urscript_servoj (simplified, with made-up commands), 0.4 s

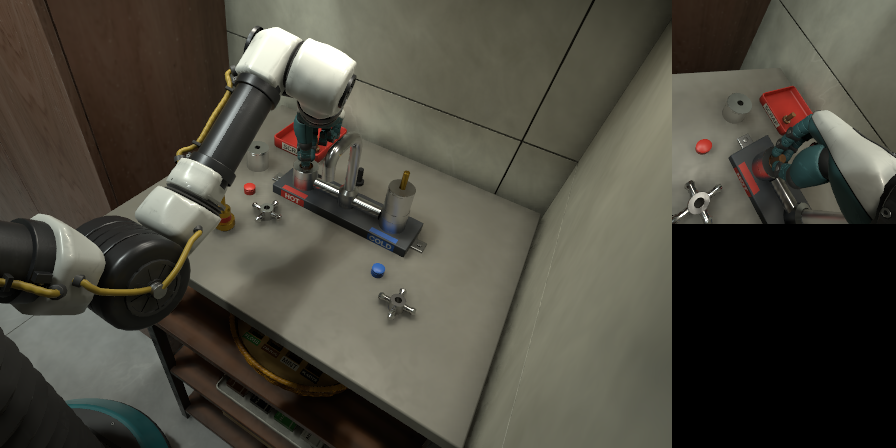R joints 38 15 86 29 -88 -22, 602 -283 79, 0 1 -100, 91 42 0, 4, tips 15 37 125, 24 55 126, 6 56 125, -10 40 65, -21 39 58. Torso joints 353. Base. Camera 73 -540 500, 68 23 -70, 43 -90 11
servoj([0.6639, 0.2575, 1.4990, 0.5130, -1.5332, -0.3767])
rq_move(245)
set_thumb([0.015, 0.037, 0.125])
set_index([0.024, 0.055, 0.126])
set_middle([0.006, 0.056, 0.125])
set_ring([-0.010, 0.040, 0.065])
set_little([-0.021, 0.039, 0.058])
set_torso([0.353])
set_base([0.000, 0.000, 0.0000])

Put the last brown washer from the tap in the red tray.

servoj([0.6684, 0.2584, 1.4998, 0.5136, -1.5381, -0.3753])
rq_move(255)
set_thumb([0.016, 0.049, 0.120])
set_index([0.022, 0.048, 0.123])
set_middle([0.005, 0.050, 0.122])
set_ring([-0.010, 0.040, 0.061])
set_little([-0.020, 0.040, 0.055])
